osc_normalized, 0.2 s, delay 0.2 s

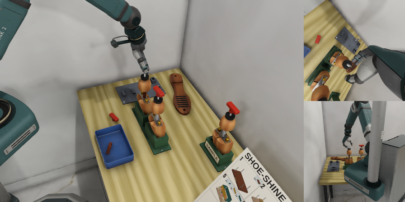R 559 -246 1052, -19 -52 -83, 75 47 -46, 48, tips 15 15 124, 21 78 125, 4 78 125. Base. Camera -188 -633 1687, 65 31 -69, 46 -89 4

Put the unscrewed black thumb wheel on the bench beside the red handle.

[-0.003, 0.006, -0.020, 0.189, -0.250, -0.574, 0.01, 0.000, 0.000, 0.000, 0.000, 0.000, 0.000, 0.000, 0.000, 0.000, 0.000, 0.000, 0.000]
